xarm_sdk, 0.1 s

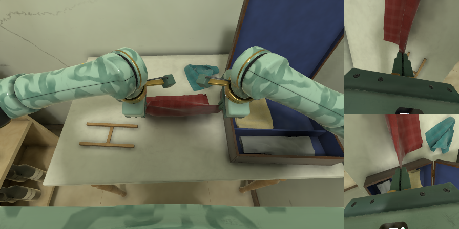R 420 -152 159, 33 0 -94, 94 -1 33, 2. L 423 90 157, 34 -1 -94, -94 0 -34, 2. Base. Head 0 58. Camera 132 0 566, 53 0 -85, 0 -100 0
right.set_servo_cartesian([419.9, -152.1, 159.0, 160.6, -0.1, 89.7])
right.set_gripper_position(15)
left.set_servo_cartesian([422.7, 89.6, 157.2, -160.1, -0.2, -90.3])
left.set_gripper_position(16)
base.move(0.0, 0.0, 0.0)
head.move(0.0, 58.0)

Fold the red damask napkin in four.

right.set_servo_cartesian([401.8, -151.1, 142.7, 162.6, -0.1, 89.7])
right.set_gripper_position(26)
left.set_servo_cartesian([404.5, 89.6, 141.9, -162.1, -0.2, -90.3])
left.set_gripper_position(28)
